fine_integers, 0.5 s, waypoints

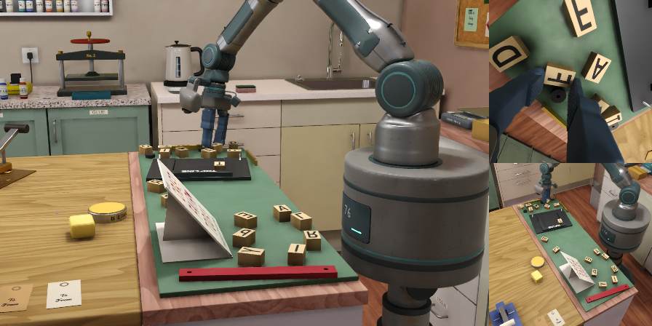R 408 -464 43, 17 10 -98, 81 55 19, 38. Base. Camera 817 1267 429, -28 -93 -24, -96 29 0
40796,-46365,4325,14267,26743,2563,3836,0,0,0

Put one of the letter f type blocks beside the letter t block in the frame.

41904,-42452,10076,12895,27576,2692,3362,0,-9,-1
